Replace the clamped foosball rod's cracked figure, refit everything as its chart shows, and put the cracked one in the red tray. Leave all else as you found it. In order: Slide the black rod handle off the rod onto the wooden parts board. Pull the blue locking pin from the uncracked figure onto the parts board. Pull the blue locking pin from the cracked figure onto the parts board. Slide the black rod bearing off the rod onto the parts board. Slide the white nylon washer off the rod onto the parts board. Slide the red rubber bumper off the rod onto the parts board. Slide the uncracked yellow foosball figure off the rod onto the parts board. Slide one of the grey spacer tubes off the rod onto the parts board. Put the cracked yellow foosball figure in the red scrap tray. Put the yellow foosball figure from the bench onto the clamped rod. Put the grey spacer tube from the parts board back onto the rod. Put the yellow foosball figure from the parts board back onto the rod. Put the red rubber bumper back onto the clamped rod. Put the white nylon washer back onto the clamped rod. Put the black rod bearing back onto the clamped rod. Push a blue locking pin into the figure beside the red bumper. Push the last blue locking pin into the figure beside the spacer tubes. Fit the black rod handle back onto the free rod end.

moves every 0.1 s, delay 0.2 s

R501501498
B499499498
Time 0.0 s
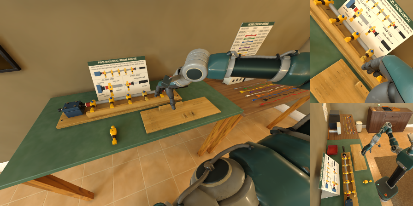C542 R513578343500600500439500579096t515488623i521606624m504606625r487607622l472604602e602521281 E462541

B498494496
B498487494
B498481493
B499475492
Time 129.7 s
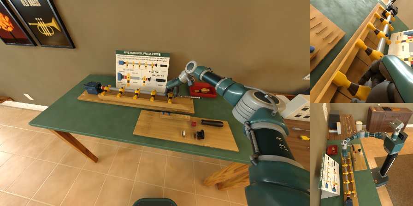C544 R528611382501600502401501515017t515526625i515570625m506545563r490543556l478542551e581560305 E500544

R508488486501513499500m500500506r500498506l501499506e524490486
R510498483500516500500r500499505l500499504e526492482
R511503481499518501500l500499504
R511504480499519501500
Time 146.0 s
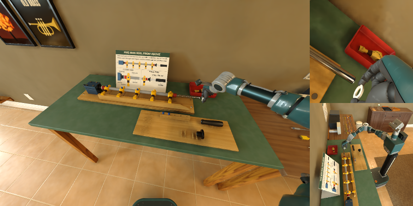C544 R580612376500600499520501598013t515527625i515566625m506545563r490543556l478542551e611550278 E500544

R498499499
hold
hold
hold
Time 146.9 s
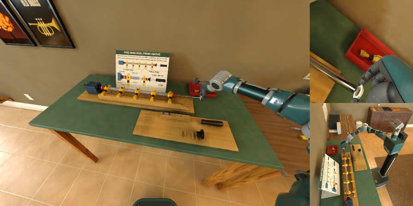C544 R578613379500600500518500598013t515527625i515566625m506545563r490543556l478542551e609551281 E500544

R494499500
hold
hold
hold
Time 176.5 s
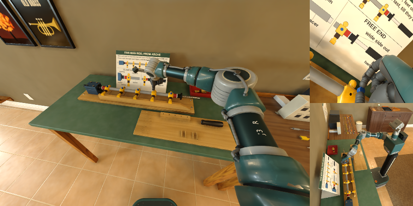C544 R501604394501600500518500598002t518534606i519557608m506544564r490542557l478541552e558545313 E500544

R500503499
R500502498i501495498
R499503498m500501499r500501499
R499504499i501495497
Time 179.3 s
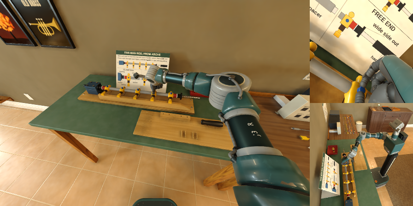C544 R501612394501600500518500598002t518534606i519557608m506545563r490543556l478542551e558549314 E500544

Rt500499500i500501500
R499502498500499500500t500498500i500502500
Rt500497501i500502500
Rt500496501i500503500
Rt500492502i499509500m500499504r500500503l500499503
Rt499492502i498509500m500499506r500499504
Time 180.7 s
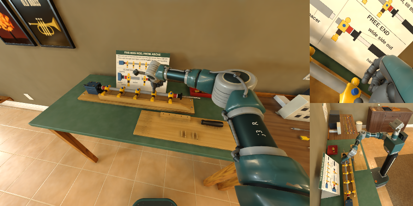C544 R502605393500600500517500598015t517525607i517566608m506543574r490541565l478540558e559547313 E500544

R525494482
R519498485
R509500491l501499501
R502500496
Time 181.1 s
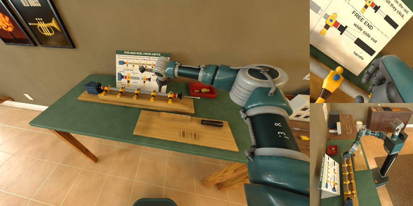C544 R511599386500600500517500598012t517527607i517566608m506543574r490541566l478540559e570541309 E500544

hold
hold
hold
Rt501499501i500501502m500500501
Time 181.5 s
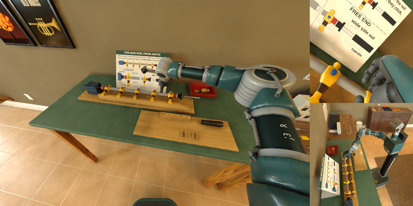C544 R513600385500600500517500598012t517528607i517566608m506543574r490540566l479539560e573541308 E500544

Rt501494509i499509511m499501512r500500503l500500501
Rt500481516i500524517m498511532r499501525l501498514
Rt499469516i501530514m498540547r497525550l499510538
Rt499469507i504525505m498559537r496559550l493541546
Rt498479500i504512500m500551517r498559529l491562528
Rt498490498i503507499m500524502r500535507l495551506
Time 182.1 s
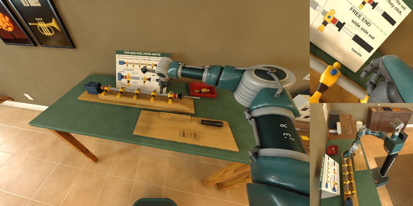C544 R513599385500600500517500598048t517509623i517590625m505555608r489542594l480537577e573541308 E500544

Rm500509499r501515498l499528493
Rr500509498l501510495
R505501495t500505501i500491501m500494500r500498499l500489504
R515502489t500511501i500485501m500487500r500489500l500490505
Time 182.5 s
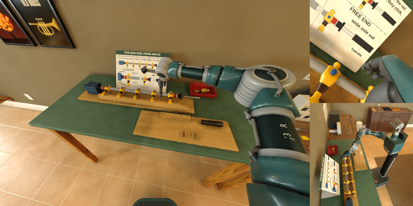C544 R513600385500600500517500598096t515488623i521605624m504604625r487600623l472599605e573541308 E500544

R527503481t500515501i500486500m500487500r500488500l500490504
R536505474500501499500t500513500i500489500m500488500r500489500l500497500
R542506470t500510500i500495500m500495500r500496500e540500475
R544506469i500496500m500495500r500495500e542500470
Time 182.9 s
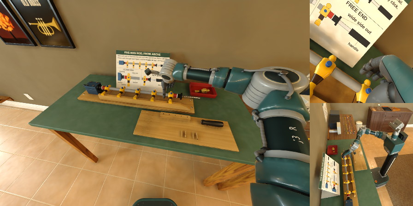C544 R520601381500600500517500599079t515499624i521591625m504594625r487594622l473589609e581542305 E500544

R544506469t500504500i500498500m500499500r500496500e540504468
R544507469499500499500t500511500i500494500m500497500e538506465
R544507469t500502500i500499500m500499500e536507462
R544506469t500498500i500501500m500498500e534509459
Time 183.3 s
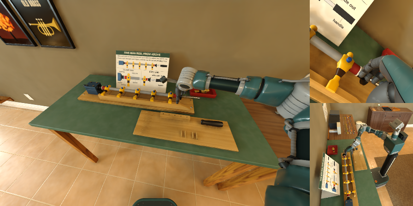C544 R539604368501600501518499598063t515508624i521585625m504587625r487587622l474584611e598542292 E500544

R544506469l499503499e532509456
R545507469l499504499
R544507470500500499500l499503499
R544507470l499504499
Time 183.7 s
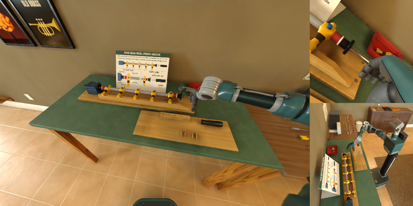C544 R558607355502600500518500598060t515510624i521584625m504585625r487585622l473584611e614546274 E500544

R542508471
R538511473499501499500
R528515480
R514518489l500502499
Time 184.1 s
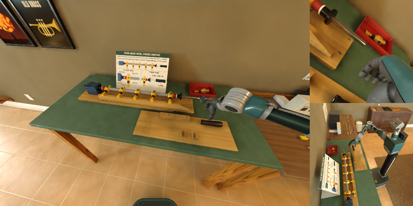C544 R578611342503600500518499598060t515509624i521584625m504585625r487585622l473586610e623552252 E500544

R504514496
R500507499
Rl499502499
hold
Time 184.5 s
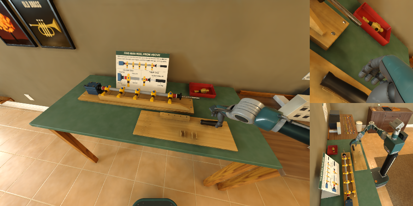C544 R586618337503600499519500598061t515509624i521584625m504585625r487585622l473586610e625555244 E500544

hold
Rl499503499
R499500499t500503500i500497500m500497500r500497500l499504499
R499506499500499500500t500508500i500492500m500492500r500492500l499498499
R499512498t500512500i500488500m500488500r500488500l500494499
R499513499500499500500t500511500i500488500m500488500r500488500l500493499
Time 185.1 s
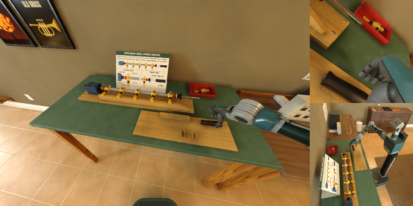C544 R586618337503600499519500598058t515510624i521583625m504583625r487584622l473585610e625555244 E500544

R499511499t500510500i500488500m500488500r500488500l500492499
R499506499t500510500i500495500m500495500r500494500l500490500
Rt500503500i500495500m500495500r500495500l500490500
Rt500505499i500496499m500498499r500498499l500495500
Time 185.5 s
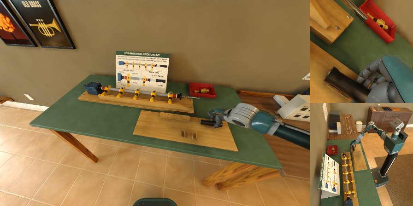C544 R586624336503600499517500598030t515523625i521568626m504568625r487569622l473575609e625555245 E500544

Rt502519494i500488497m500494498r500496499l500494500
Rt503532488i499483494m500491497r501495498
Ri499483494m500491497
Ri499481494m500489497l500497500
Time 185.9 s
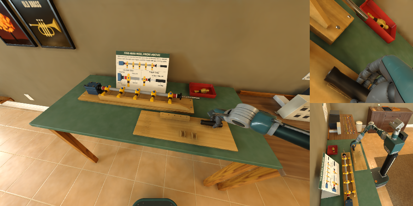C544 R586624337503600499517500598026t516526624i521566625m504567625r487567622l472566610e625555245 E500544

R499498499t502529489i500482494r500496499
R499488499t501527491i500483495m501491497
R499477501t501523492i500485496m501492497r500497499
R501470507t500520494i500487497m501493498
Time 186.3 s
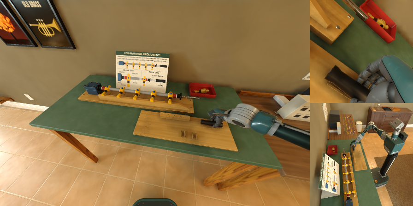C544 R586623336503600499517501598025t516527624i521566625m503566625r488566621l472562610e625555245 E500544

R505469517t499516495i500489497m500494498r500498500
R509480531500499500500t499514496i500491497m500495498r500499500
R512493543500498501500t499512497e492491530
R512501549t499513497r500498499e490490536
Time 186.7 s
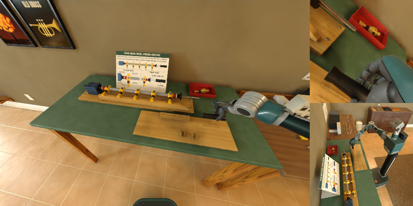C544 R588611342503600499517500598025t516525624i521566626m504566626r487567622l472562610e625554246 E500544

R511501551501499500500t500519495i499490497e487491538
R507504547t501523493i499489497m500494498
R504504543t501524493i499488497
R501504532m501493498l500499500
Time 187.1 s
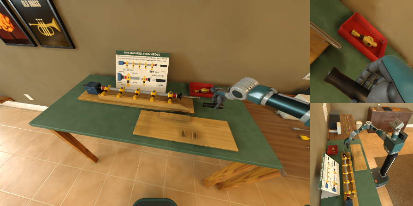C544 R593611363502600499515501599026t515525624i521565625m504566625r487566621l472562610e620549261 E500544

R500503521i500486496
R500500509t500522494i500487496
R499499502t500521494r501498500
R499499499501500500500t500520495i499488497m500493498
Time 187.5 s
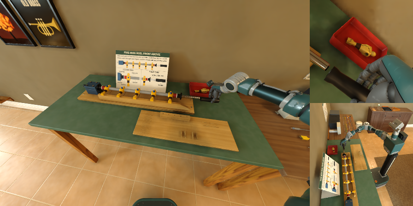C544 R595613376502600499515501599025t515525624i521566626m504566625r487567621l472561610e614549273 E500544

Rt500519495i500489497m500494498
Rt500518495i500490497
R499499500501500502500t500516496
R500498500501500503500t500515496i499491497m500495498
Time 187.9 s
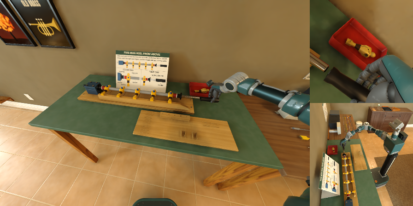C544 R595613376502600499515500599026t515525624i521565626m504566626r488567622l472561610e614549274 E500544

R499498500
R496499500
R493499500t500517495
R490499500t500519495i500490497m500494498
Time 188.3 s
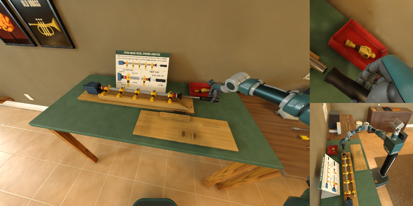C544 R594613377499600500515500599026t515525624i521565625m504566625r488567622l472561610e614549274 E500544

R489499500t500520494i500489497
R490499500t500521494r500497499
R494499500
hold
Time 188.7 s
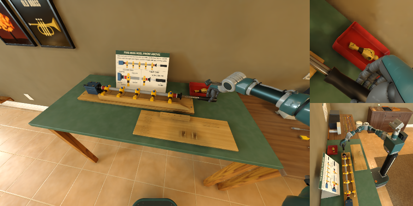C544 R591613378499600500515500599026t515525624i521565625m504566625r488567622l472561610e613549275 E500544

hold
R489499500t501524493i499486496m500492498
R481499502t503536486i499480493m501489496r500496499e494497509
R480499502t503538484i499479492m501488495e494497509
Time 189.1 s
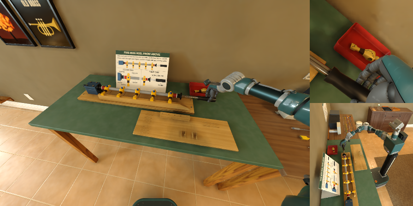C544 R590613378499600500515500599025t515525624i521565625m504566625r488566622l472561610e613549276 E500544

R485499501t503539483i499478492m501487495r500495499l500499500e495497507
R488499501
R488499501m500487495
R488499501
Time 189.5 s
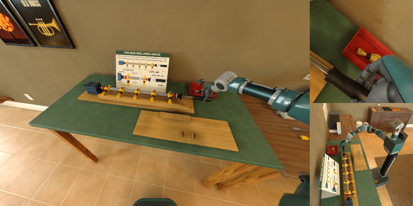C544 R582613379499600500515500599024t515526624i521565626m505566625r487566622l472561610e611548279 E500544

R487499501
R484499501
R482499501500499501500
R483499501
